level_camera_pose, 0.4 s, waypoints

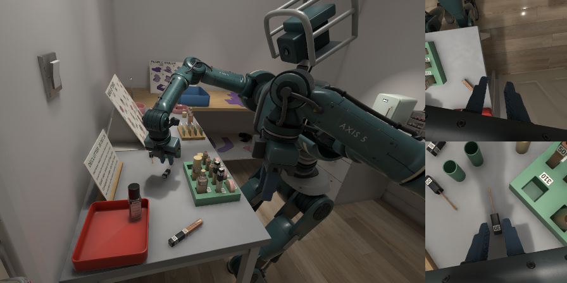R -125 432 696, 10 91 40, 97 0 -22, 23. L 140 271 361, 0 100 0, -5 0 -100, 28. Base. Camera 1305, 5 43 90, 99 -11 0
R469608424510591540597500478023 L535568340500600500495500400028 B500500500

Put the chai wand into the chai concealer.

R468622424512585552598500478023 L535568340500600501495500400028
